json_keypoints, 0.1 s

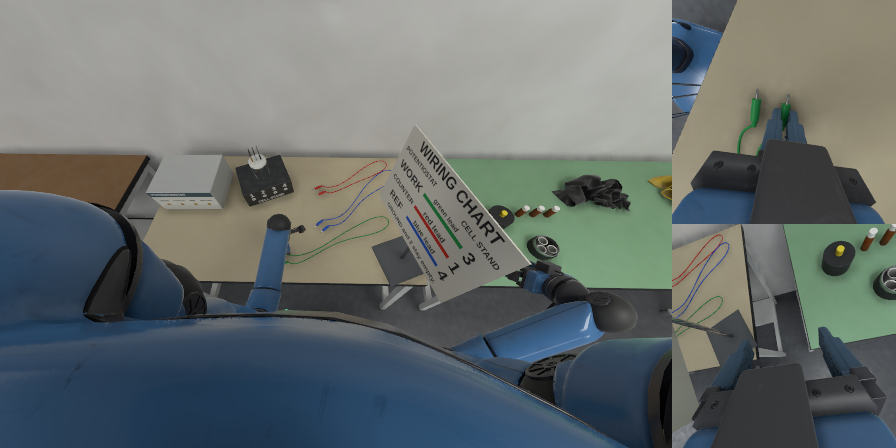R 412 -442 255, 65 17 -74, 17 -98 -7, 94. L 378 308 14, -10 15 -98, 82 57 0, 11. Base. Camera 93 14 882, 47 11 -87, 22 -98 0
{"right": {"points": [334.1, -462.8, 344.5, 401.7, -386.3, 259.5, 421.4, -498.3, 251.0]}, "left": {"points": [390.0, 289.8, 132.4, 390.1, 316.3, 14.3, 365.1, 298.8, 14.3]}, "base": [0.0, 0.0, 0.000]}

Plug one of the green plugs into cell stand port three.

{"right": {"points": [334.7, -462.6, 344.6, 402.3, -386.1, 259.5, 422.0, -498.1, 251.0]}, "left": {"points": [389.8, 290.3, 135.1, 385.7, 314.2, 17.1, 369.3, 302.7, 17.0]}, "base": [-0.1, -0.2, 0.000]}
